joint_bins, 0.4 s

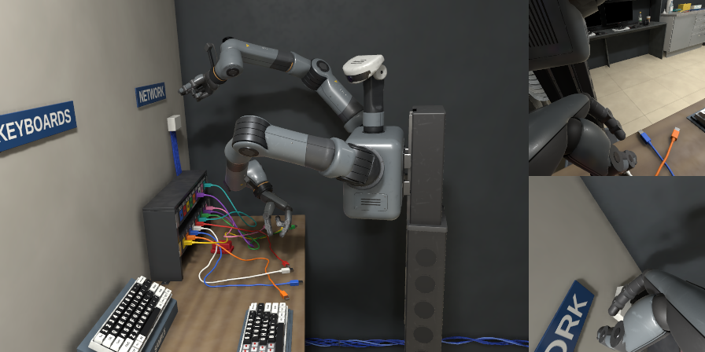R joints 137 42 -105 61 -93 74 -29, 704 -31 560, 84 35 -42, 26 -93 -27, 9, tips 26 28 124, 25 64 125, 6 44 75, -13 40 67. L joints 106 53 -116 108 -51 92 73, 330 160 135, -1 49 -87, 99 9 4, 9, tips 25 -28 124, 25 -64 125, 6 -43 75, -13 -40 67. Torso joints 605. Base. Camera -73 1486 674, 30 -92 -25, -95 -30 -5

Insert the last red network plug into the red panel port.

128 128 128 128 128 128 128 26 128 128 128 128 128 128 128 128 128 128 128 128 102 109 127 119 154 73 190 26 128 128 128 128 128 128 128 128 128 128 128 128 128 128 128 128
